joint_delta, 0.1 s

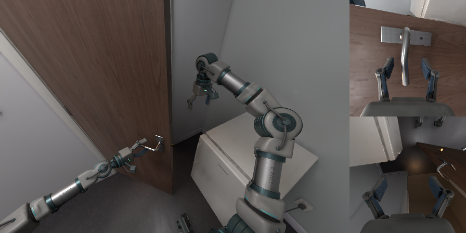R joints 150 38 -128 66 -53 106 -161, 522 -347 1205, 0 0 -100, 0 100 0, 96. L joints 97 43 -99 111 -31 3 -146, 538 -34 1014, 33 -93 -17, -15 13 -98, 67. Torso joints 273. Base. Camera 131 -35 1582, 67 -30 -68, -41 -91 0

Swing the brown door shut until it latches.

L499502503500500506500500 B500500500
